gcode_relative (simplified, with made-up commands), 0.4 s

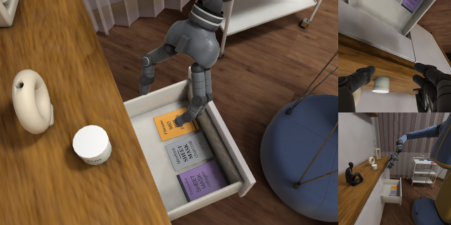R 701 -37 524, 53 37 -76, -57 82 0, 87, tips 0 -56 177, 15 54 178, -15 55 178. Camera 766 289 1127, -10 -44 -89, -97 26 -2

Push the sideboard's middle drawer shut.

G91 G1 X-76.4 Y-14.1 Z-52.2 A0.5 B-0.9 C1.9 S87.9
